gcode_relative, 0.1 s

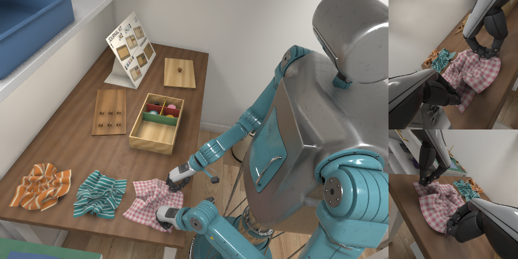R 367 -13 24, 0 0 -100, 96 27 0, 0, tips 16 45 122, 22 55 124, 4 53 123. L 383 136 25, 0 -1 -100, -95 31 0, 0, tips 15 -43 125, 21 -50 125, 7 -47 125. Base. Camera 377 501 853, -4 -72 -70, -99 -8 14

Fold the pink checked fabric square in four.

T1 G91 G1 X-0.5 Y-1.2 Z4.3
T2 G91 G1 X-0.1 Y0.1 Z4.6 A0.0 B0.0 C0.0 S0.3
